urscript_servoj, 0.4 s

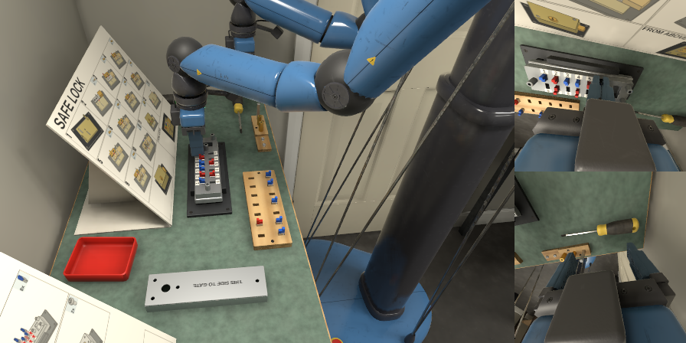R joints 24 -12 119 0 -107 -24, 329 -326 114, 0 0 -100, 0 -100 0, 94. L joints -39 23 67 0 -90 39, 462 -92 60, 0 0 -100, 0 -100 0, 5. Torso joints 828. Base. Camera 419 570 575, -11 -74 -67, -99 13 2
servoj([0.4167, -0.2169, 2.0840, -0.0001, -1.8673, -0.4166]) # right
rq_move(0) # right
servoj([-0.6772, 0.3952, 1.1719, 0.0007, -1.5692, 0.6770]) # left
rq_move(241) # left
set_torso([0.828])
set_base([0.000, 0.000, 0.0000])

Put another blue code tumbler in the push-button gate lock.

servoj([-0.6774, 0.3939, 1.1710, 0.0005, -1.5660, 0.6772]) # left
rq_move(200) # left
set_base([0.000, 0.000, -0.0002])
